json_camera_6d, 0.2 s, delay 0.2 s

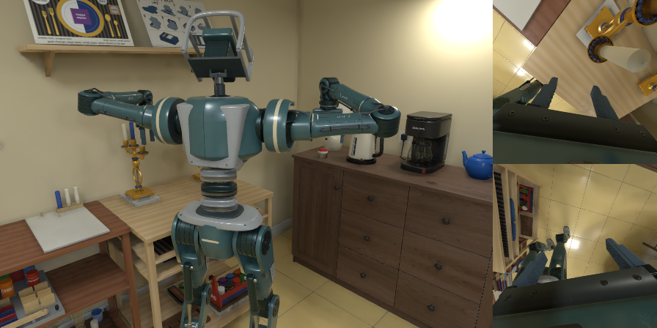R 319 -100 1326, 1 96 29, 94 9 -33, 110. L -473 -113 1597, 0 96 30, 28 -28 92, 63. Base. Camera 696, -2 -96 -28
{"right": {"position": [0.319, -0.100, 1.326], "rotation": [0.343, -0.272, 0.899, 0.939, 0.086, -0.332], "gripper": 0.110}, "left": {"position": [-0.473, -0.113, 1.597], "rotation": [-0.960, -0.082, 0.269, 0.281, -0.284, 0.917], "gripper": 0.063}, "base": [0.000, 0.000, 0.000]}

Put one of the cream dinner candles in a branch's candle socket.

{"right": {"position": [0.320, -0.100, 1.326], "rotation": [0.343, -0.273, 0.899, 0.939, 0.087, -0.332], "gripper": 0.110}, "left": {"position": [-0.472, -0.113, 1.597], "rotation": [-0.960, -0.083, 0.269, 0.281, -0.283, 0.917], "gripper": 0.063}, "base": [-0.099, 0.040, 0.112]}
